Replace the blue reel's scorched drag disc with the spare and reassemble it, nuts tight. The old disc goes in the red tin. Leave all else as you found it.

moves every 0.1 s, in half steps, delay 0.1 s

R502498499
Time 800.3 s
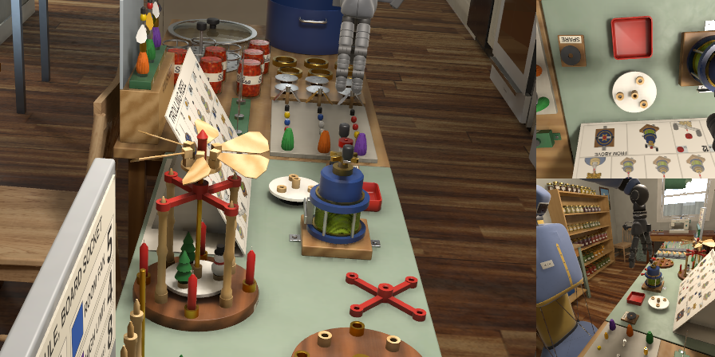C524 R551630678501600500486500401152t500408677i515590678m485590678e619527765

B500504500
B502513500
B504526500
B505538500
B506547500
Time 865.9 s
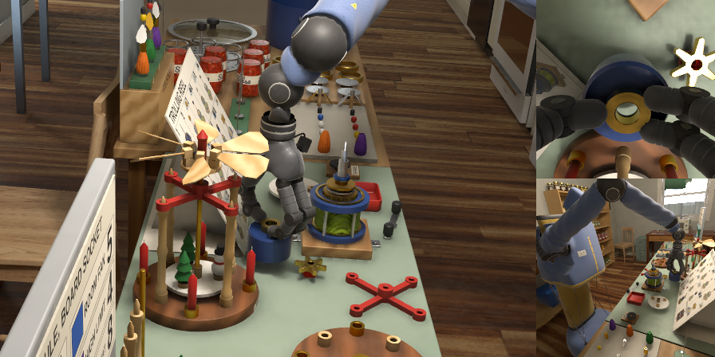C524 R513684603500600501568500427027t500474658i515523660m485523660e581553680

R502514500e493514502
hold
hold
R503500497500500500500
R500498498
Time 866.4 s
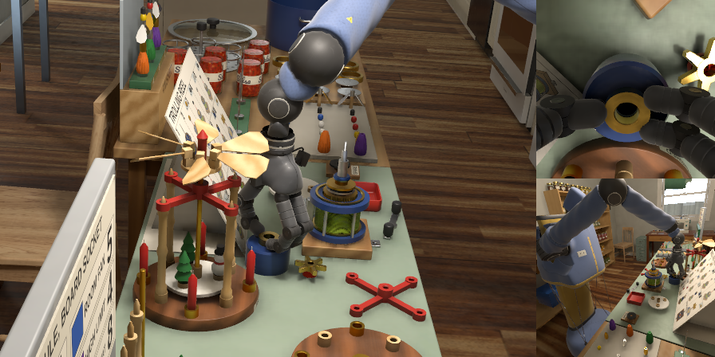C524 R513689603500600500568500427027t500473658i515523660m485523660e580556681

hold
R502498499
hold
R502498499
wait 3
Rt500511495
R503500497t500505498i500495498m500494498
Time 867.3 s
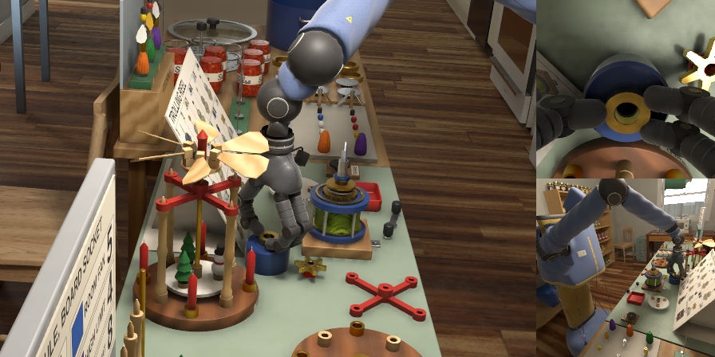C524 R513689603500600500568500427027t500473658i515523660m485523660e580556681

Rt500499500i500500501m500500501
R505500497t500499500i500502500m500502500
R502496499t500498500i500503500m500503500
R502476499t500497500i500504500m500504500
R506450501500496500500t500492501i500510500m500510500
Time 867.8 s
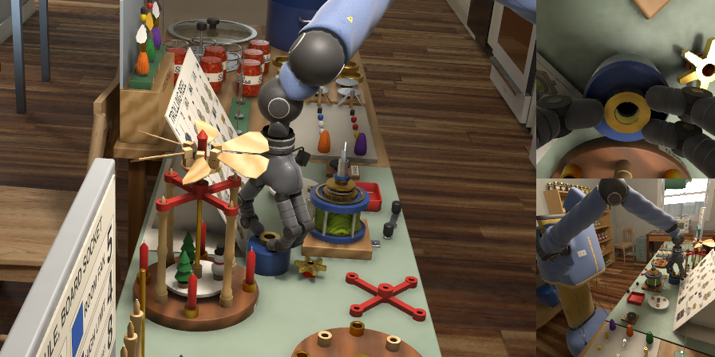C524 R513688603500600500568500427032t500471658i515526660m485525661e580555681

R516420510500480500500t500493501
R528404520500460500500t500496500e545428511
R539400526502448500500e556416514
R545404532502442500500e561420522
R550410538500440498500e565424527
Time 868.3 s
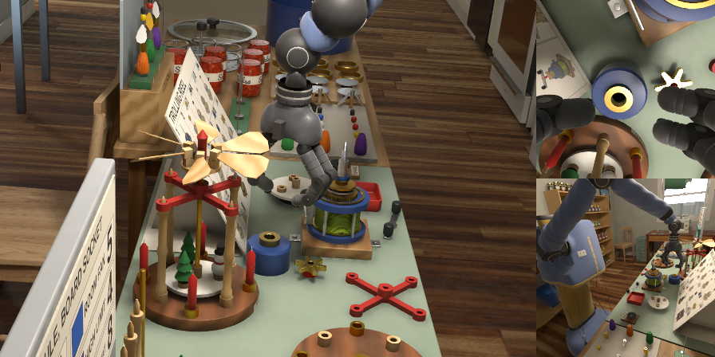C524 R520666608499600500588501452048t500464658i515535660m485534661e590539685

R555416543500440498500
R563424545500440498500
R568434550502440499500
R568464550502446499500
R563502545500450498500e539470535
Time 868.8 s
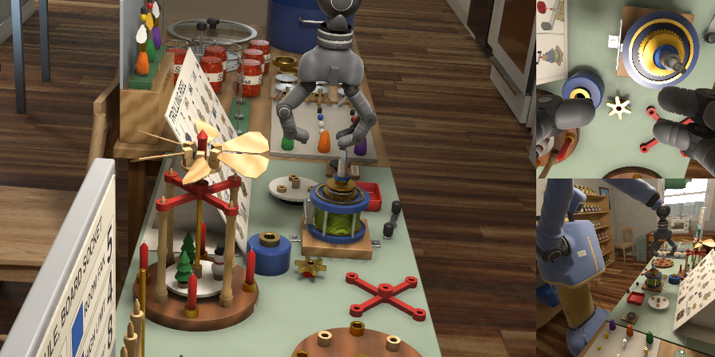C524 R536645621499600500600501507048t500464658i515535660m485535661e610518696

R549548535500448498500
R533582523500448498500e474524520
R518592511500464498500e445550523
R507582504500484498500e445550515
R504558499502496500500e462536503
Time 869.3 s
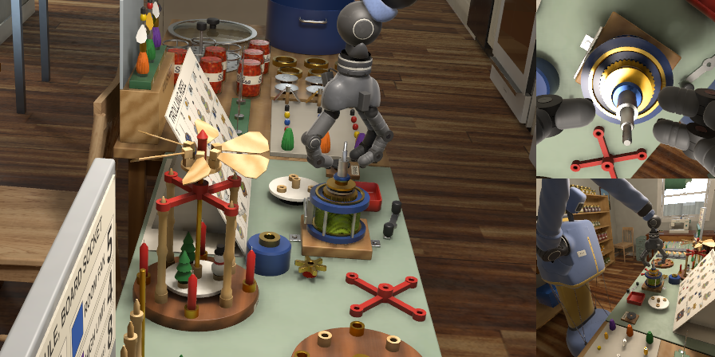C524 R545663628500600500589500546048t500464658i515535660m485535661e610519704

R505534497e478522498
R503514497e488512499
Re494506500
hold
hold
hold
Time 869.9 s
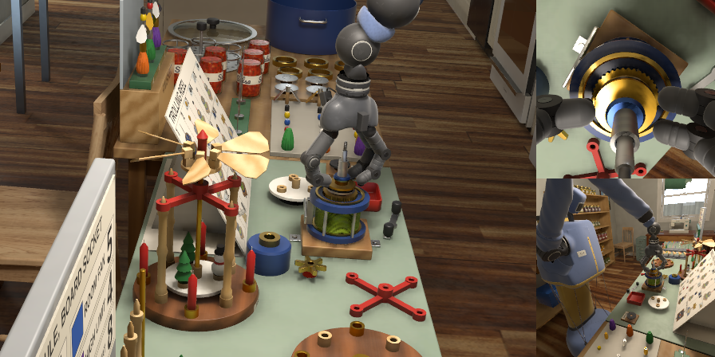C524 R546670628500600500588500547048t500464658i515535660m485535661e605524704

hold
R503498497
hold
R501498496
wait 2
Rt500504500i500496500m500496499
Rt500505500i500495500m500495499
Rm500495500
Rt500501500i500499500m500499500
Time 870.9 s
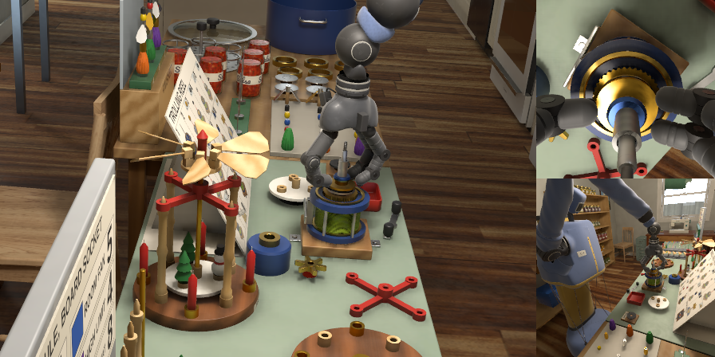C524 R545670628500600500588500547043t500466659i515532660m485532660e605524703

Rt500505498i500497498m500497498
Rt500510496i500493497m500493497
R502496499t500513495i500490496m500491496
R502484499
R503468497m500490497
R503448497
R502434499e530472504
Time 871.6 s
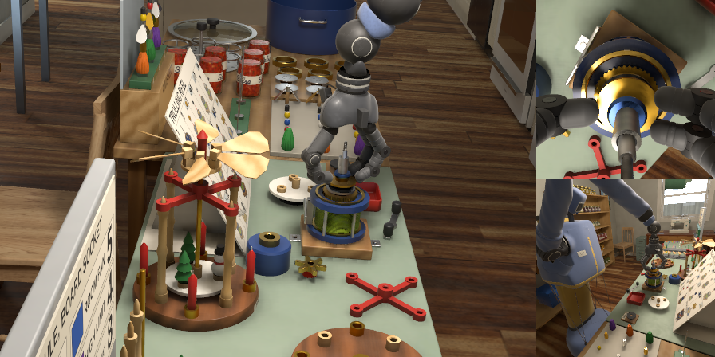C524 R545667628500600500588500547042t500467659i515532660m485532660e606523704

R502428499500500500500e535470501
R500424498e535470501
R500422498e533472500
R503424497e532474498
R501436494e526480496
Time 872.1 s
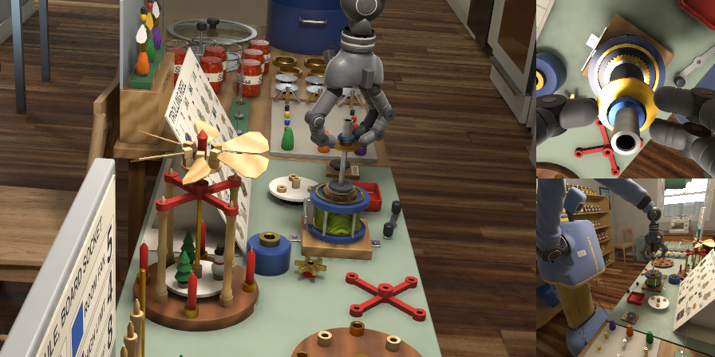C524 R545648628500600500588500547042t500467660i515532660m485531660e617514705

R499452489e517486490
R493478471
R490508452
R484538432
R481554421
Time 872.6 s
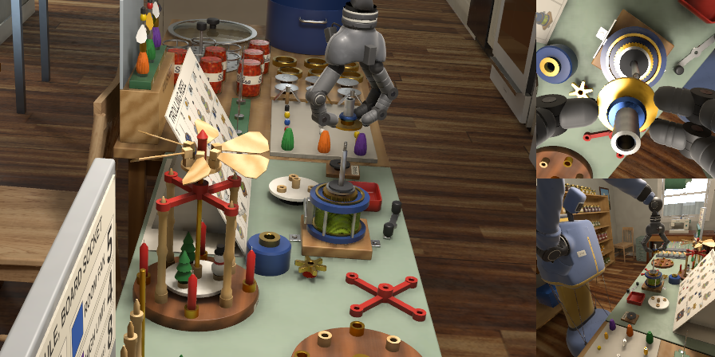C524 R544639622500600500588500547042t500467660i515532660m485531660e619511700

R482562419e444542436
R482564423e448544437
R484566424e448550437
R484570424e448554437
R483572428e450556438
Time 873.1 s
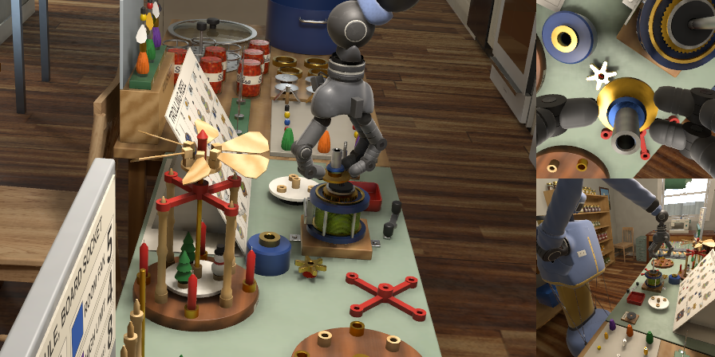C524 R539656602500600501588499547042t500467660i515532660m485531660e605523682

R483574430e452558438
R482576432e453566441
R484576434e443582457
R487580439e440590462
R487580445e442594469
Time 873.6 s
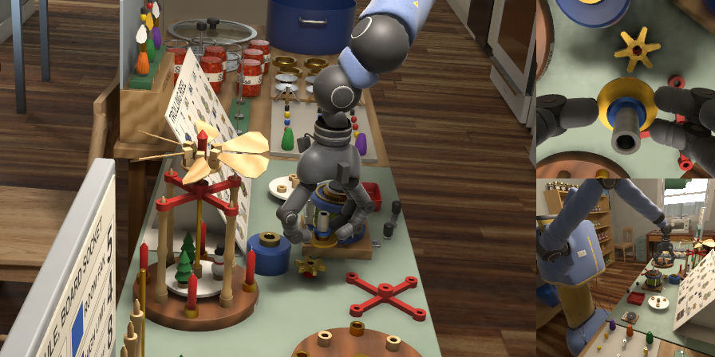C524 R533678582500600501588499547042t500467660i515532660m485531660e591540666

R492576459e453584475
R496568474e459574490
R499546487e466562504
R500532498
R501514502
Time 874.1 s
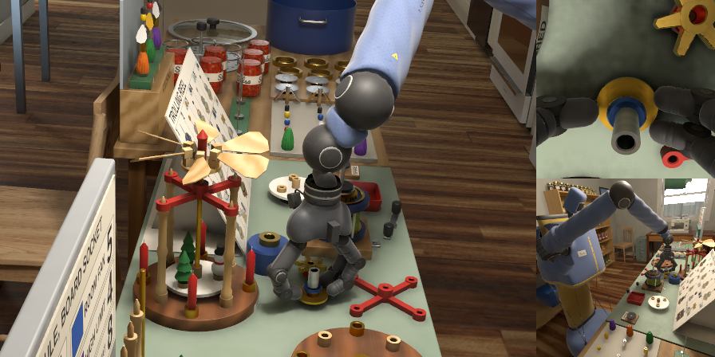C524 R531697573500600500588500547042t500467660i515532660m485531660e580561660

hold
hold
Rt500514493i500491497
hold
hold
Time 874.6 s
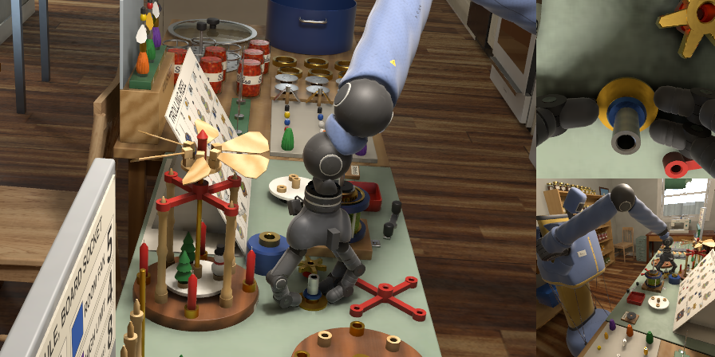C524 R531699573500600500588500547042t500467660i515532660m485532660e579562661

R501496502
hold
hold
hold
R502500500t500507497i500495498m500495498
R502504500t500500501i500499500m500499500
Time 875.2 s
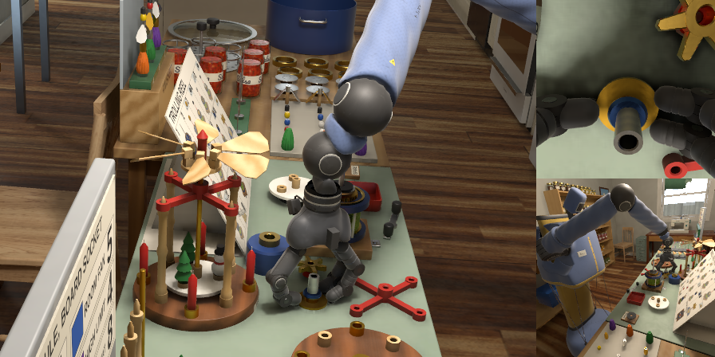C524 R531699573500600500588500547042t500467659i515532661m485532661e579562661

Rt500498500i500502500m500502500
R502498500t500497500i500503500m500503500
R500476500t500496500m500504501
R502452500t500497500m500502500
R505426503500496500500t500499499
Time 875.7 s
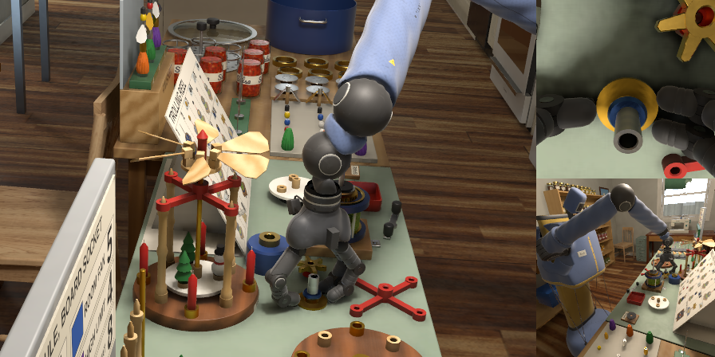C524 R531698574500600500588500547048t500464659i515534661m485534661e579562661

R508408510m500500499
R512410534500508500500t500501499i500500499
R518420558500522500500t500501500
R520434575499540498500e512464582
R522446584499554498500
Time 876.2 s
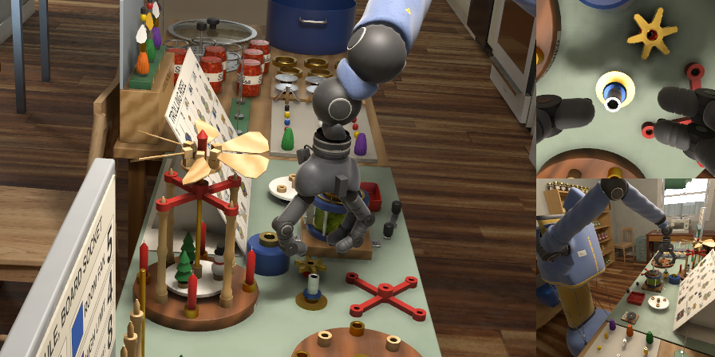C524 R533677581499600500591501541049t500464658i515535660m485535660e585548672

R523452588500562498500
R525460589502568499500
R523468588502572499500
R523474586500574498500e508504591
R522480584500574498500e510506589
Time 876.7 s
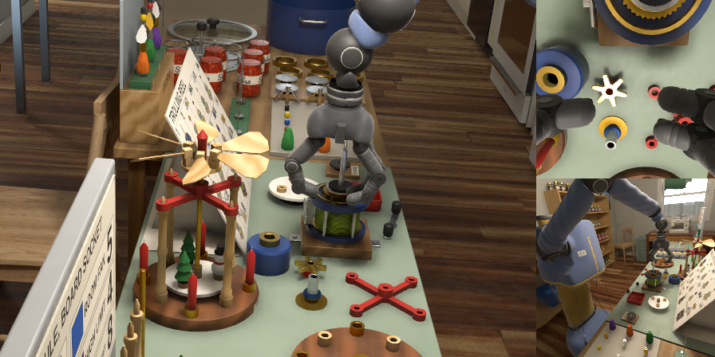C524 R539665604499600499599501484048t500464659i515535660m485535660e587544699

R523484580500570498500e510512583
R521496578502562499500e509516577
R519508565502548499500e506518564
R513526538500528498500
R507540514500510498500
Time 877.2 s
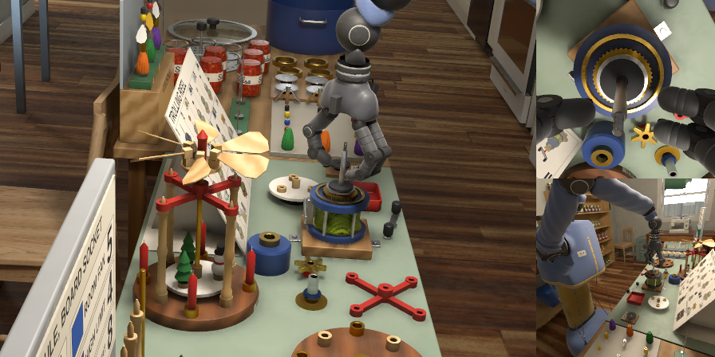C524 R545663626499600500571500430048t500464659i515535660m485535660e591546722

R502542500
R501530496
R502514499
hold
hold
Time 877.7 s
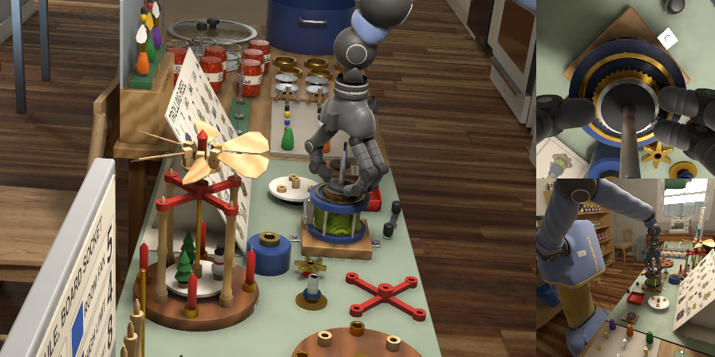C524 R545672629501600500568499427048t500464659i515535660m485535660e588552724

hold
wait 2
R501498496
R501498494
hold
hold
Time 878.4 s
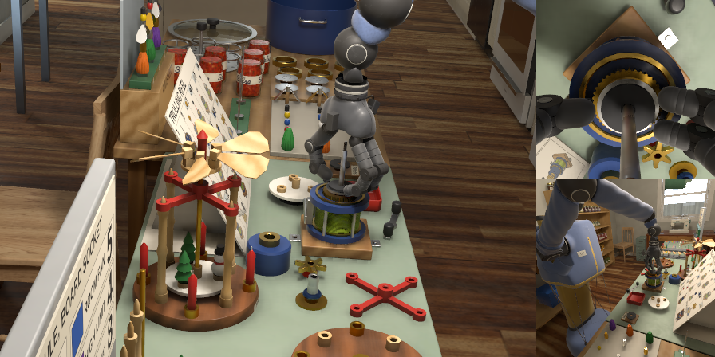C524 R545672628500600500568499427048t500464659i515535660m485535660e588552724

hold
Rt500504500i500495500m500495500
hold
Ri500495500m500495500
Ri500499500m500499500
Rt500505499i500497499m500497499
Rt500510496i500494497m500493497
Rt500513495i500491496m500490496
hold
R502492499i500490496
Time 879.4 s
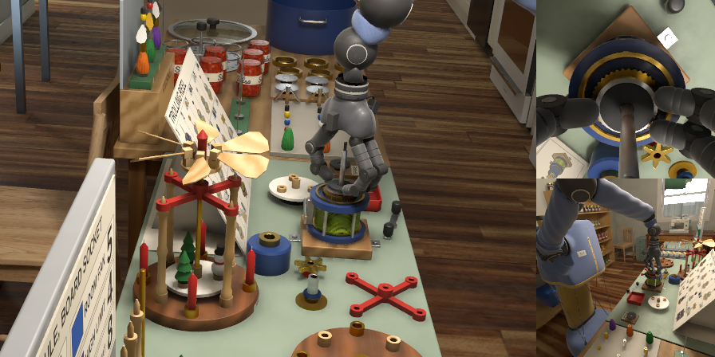C524 R545672628500600500568500427042t500467659i515532660m485531661e588552724

R502478499
R503458497e515476500
R503440497
R503428497
R500424498
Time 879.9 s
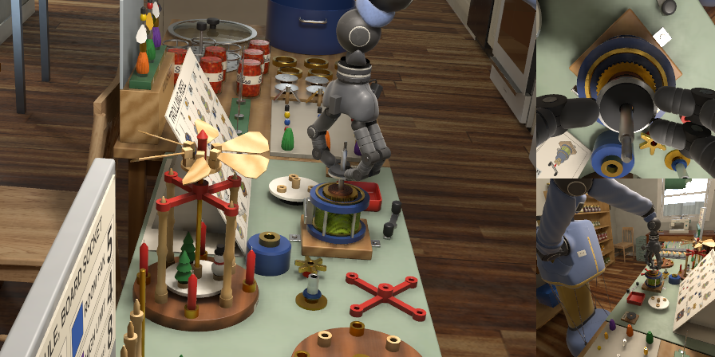C524 R546662628500600500568500427042t500467659i515532660m485531661e591547724

R500424498502500500500e536448489
R502424499e549430479
R503428497e542442482
R499436496e526464488
R485460488e507484481
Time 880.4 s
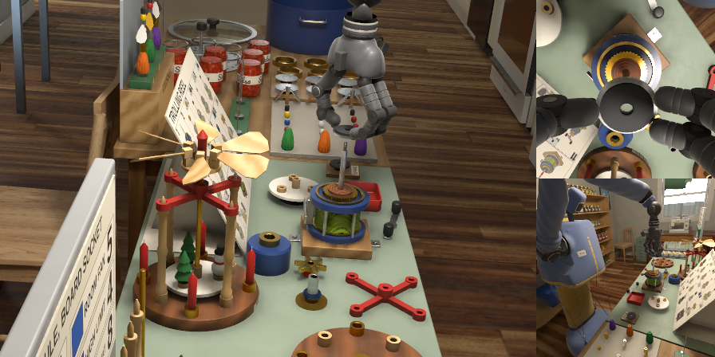C524 R546642628500600500568500427042t500467659i515532660m485531661e601533721

R468492473e486504465
R453524459e467522450
R441546450e454536439
R437558449e450544438
R439568449e449550440
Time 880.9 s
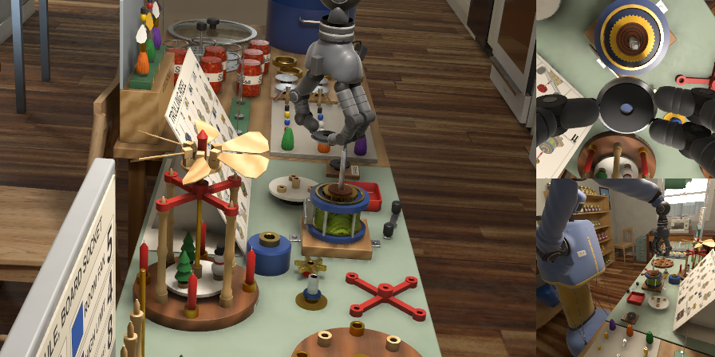C524 R534646619501600500568500427042t500467659i515532660m485531661e597534709

R443572450e451554442
R444576453e452558444
R447580456e453566451
R453582459e451576459
R463582468e457574468
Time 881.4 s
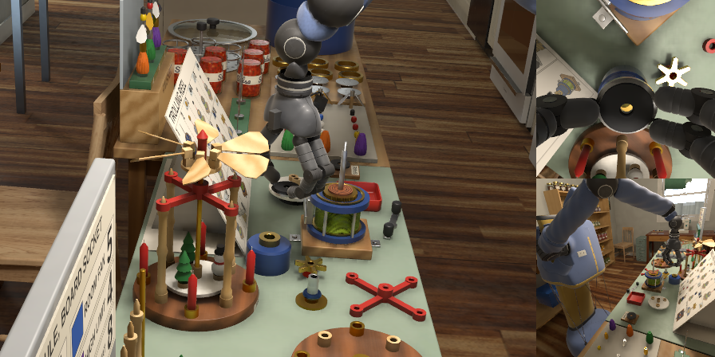C524 R518667607501600500568500427042t500467659i515532660m485531661e584548693

R474578479e467562477
R487562486e476546488
R498542493e484532498
R502524499e491520502
hold
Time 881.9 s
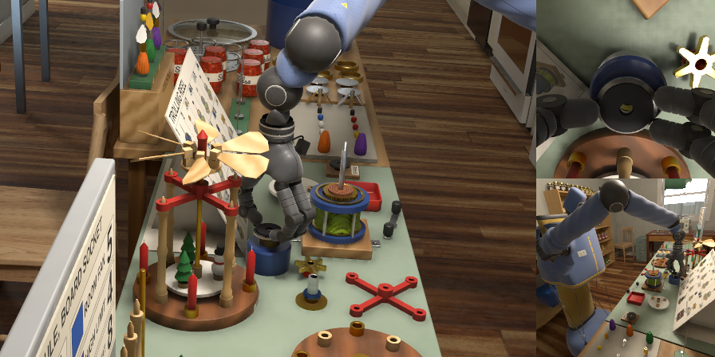C524 R513684603500600500568500427042t500467659i515532660m485531661e576562687

hold
hold
R502502499t500507497i500495498m500495498
R500504498t500501500i500499500m500499500
R500502498t500498500i500502500m500502500
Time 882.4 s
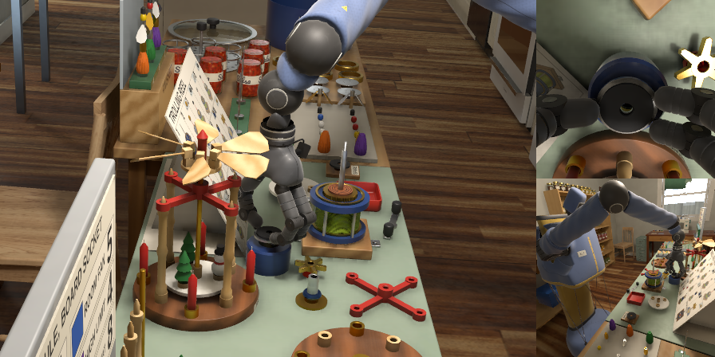C524 R513685603500600500568500427042t500467659i515532660m485532661e576563687

R502496499t500497500i500503500m500503500
R502478499t500496500i500503501
R506452501500498500500t500498500i500501500
R516428508500490500500
R527412517500482500500t500500499e532442521
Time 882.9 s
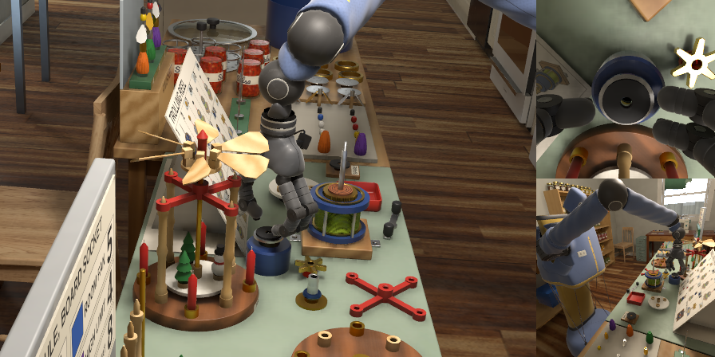C524 R513679604500600500570500428048t500464659i515534661m485534661e577561688

R537408526500474500500e538434528
R544410530500470500500e542434531
R547412535500468498500t500501500
R549416535500468498500
R556420541502468499500
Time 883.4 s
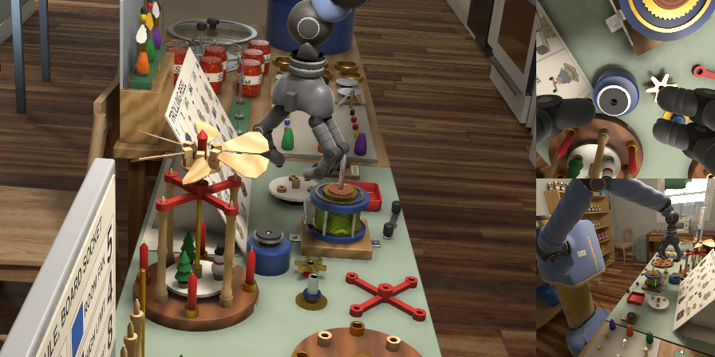C524 R524655612499600499586500449047t500464659i515534660m485534661e588542697

R561430544502468499500
R563452543500470498500e545458551
R561482544500472498500e536472553
R552524538500472498500
R541562527500472498500
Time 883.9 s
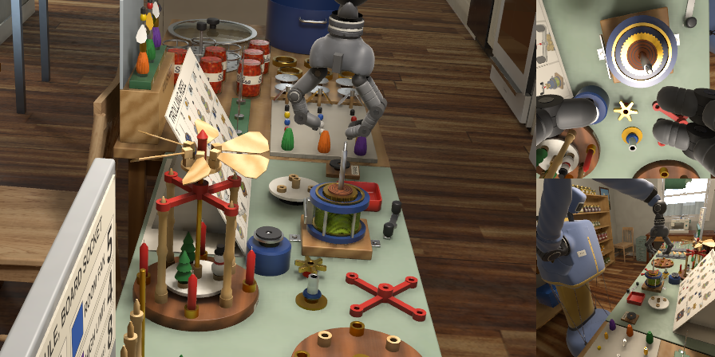C524 R540643624499600499597501475047t500465659i515534660m485534661e602529712

R527588517502470499500
R515594508500472498500e469540509
R510588502500484500500e468540502
R506570501
R504550499500498500500
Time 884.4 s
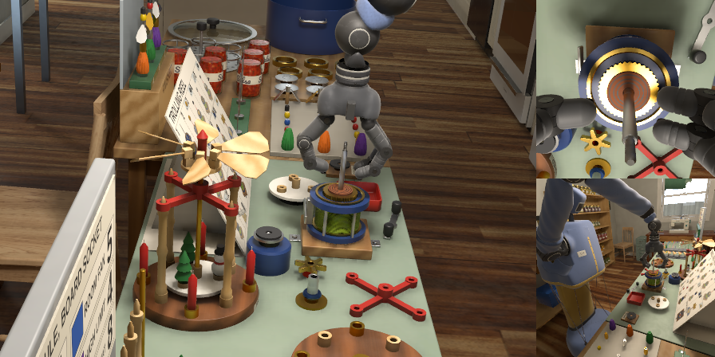C524 R545666628500600500600500496047t500465659i515534660m485534661e597537717

R502532499
R500514498
hold
hold
Rt500503500i500496499m500496499
Rt500504500
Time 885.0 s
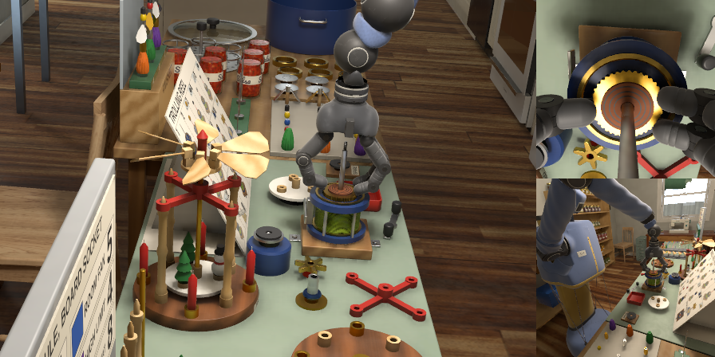C524 R545673628500600500600500497047t500465659i515534660m485534661e593541717

Ri500495500m500495500
Rt500506500i500495500m500495500
Ri500495500m500495500
Ri500495500m500495500
Rt500501499i500498499m500498499
Rt500506496i500495497m500495497
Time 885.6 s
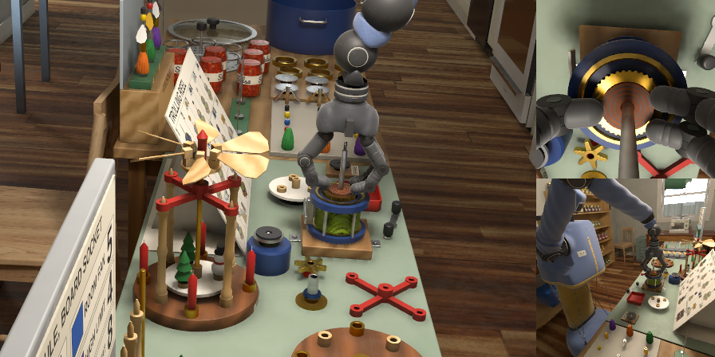C524 R545673628500600500600500497035t500470659i515528661m485528661e593541717

Rt500510495i500491496m500491496
Rt500512494i500490496m500490496
R500496498i500489496m500489496
R501484496t500513494
R501466496
R502444499
R502428499e529464501
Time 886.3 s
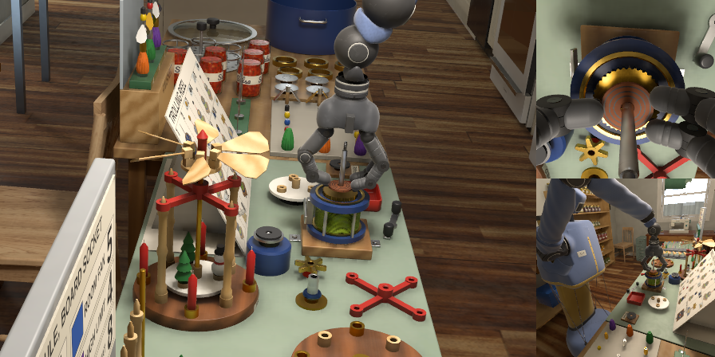C524 R545670628500600500600500497035t500471659i515528660m485528660e594540717

R503420497e532460498
R501422496e530464497
R500424498e530466497
R500424498e530468495
R504436501e527474499
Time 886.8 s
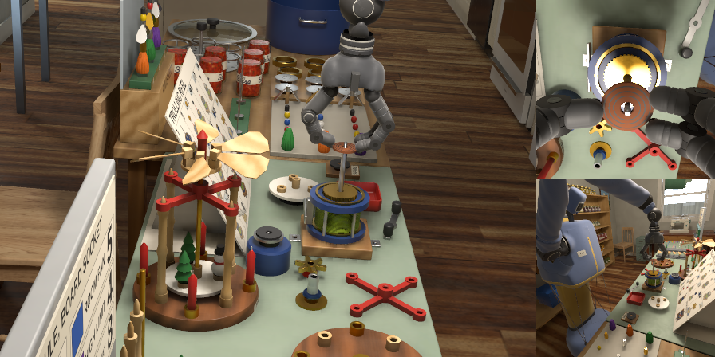C524 R545649628500600500600500497035t500470659i515528660m485528660e603529718

R508452510
R512488532502494500500
R520522552500488500500
R525548570500480500500
R528564577500476500500e506520566
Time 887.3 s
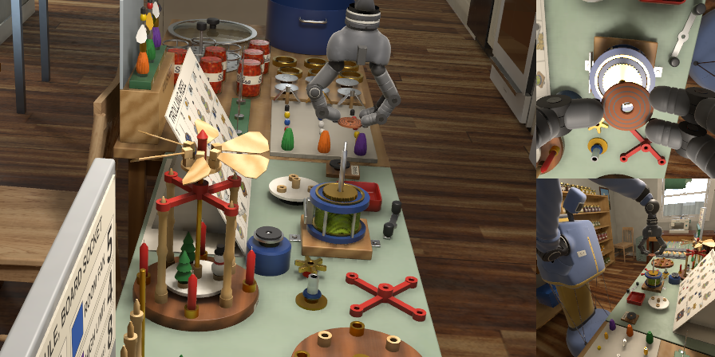C524 R548642635500600500600500502035t500470659i515528660m485528660e609525724

R529572573500474500500
R529574571502474500500
R527576571502474500500
R524578566500474498500e499536553
R525584564500474498500e496538548
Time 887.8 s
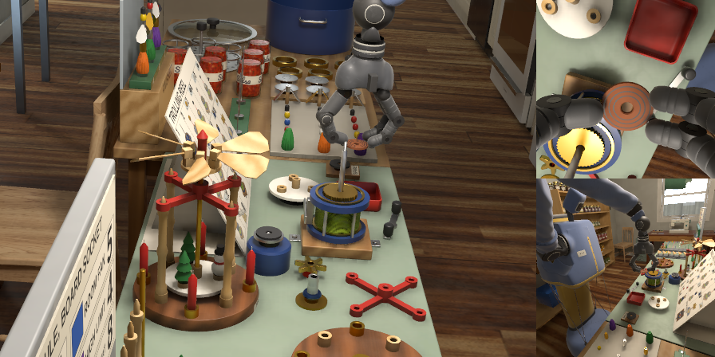C524 R555662656499600500597501526035t500470659i515528660m485528660e611533741

R524586560502474500500e492542546
R520586552502478500500e482554545
R514584541500484500500e472580555
R511570523500490500500e469574542
R504550507
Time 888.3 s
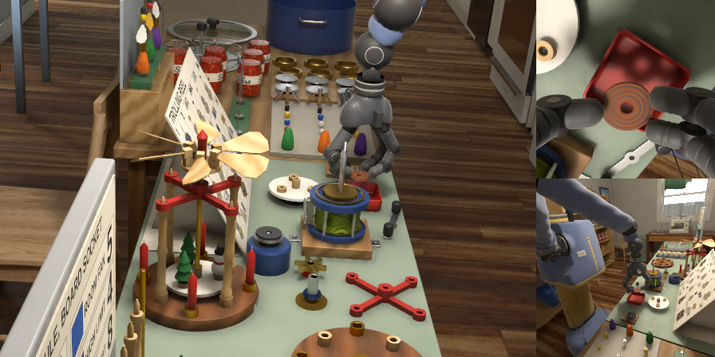C524 R560686671500600500589500546035t500470659i515528660m485528660e607547755

R503522497
R503504497
hold
hold
hold
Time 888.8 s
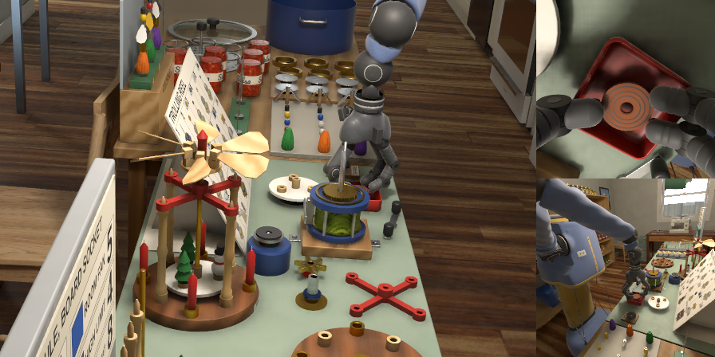C524 R561693673500600500588500547035t500470659i515528660m485528660e604552757

hold
Rt500506497i500494498m500494498
Rt500501500i500499500m500499500
Rt500498500i500502500m500502500
R500494498t500497500i500503500m500503500
R500478498500502500500t500495500i500505500m500505500
R501460504500504500500t500497500
